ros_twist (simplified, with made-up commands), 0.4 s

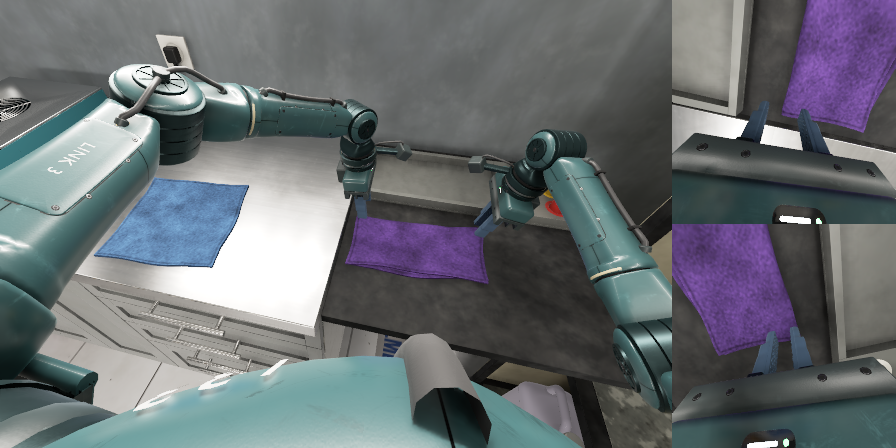R 593 -166 944, 8 18 -98, 100 4 8, 19. L 593 85 945, 7 -13 -99, -100 -3 -7, 42. Base. Head 15 48. Camera 105 20 1423, 65 17 -74, 26 -97 0

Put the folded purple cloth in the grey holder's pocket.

right_twist: {linear: {x: 0.026, y: -0.007, z: 0.007}, angular: {x: -0.07, y: 0.00, z: 0.00}}
right_gripper: {position: 0.042}
left_twist: {linear: {x: 0.000, y: 0.000, z: 0.000}, angular: {x: 0.00, y: 0.00, z: 0.00}}
left_gripper: {position: 0.042}
cmd_vel: {linear: {x: 0.000, y: 0.000}, angular: {z: 0.000}}
head: {pan: 0.00, tilt: 0.00}
